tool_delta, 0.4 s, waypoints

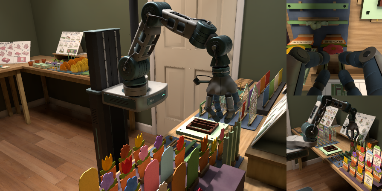R 283 379 825, 10 99 -7, 98 -9 15, 29, tips 0 -24 158, 24 0 158, 0 24 158, -24 0 158. Base. Camera 552, -1 32 95, 100 4 0

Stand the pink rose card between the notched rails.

R505496551500500500499t500501499i501500500m500500500r500500499
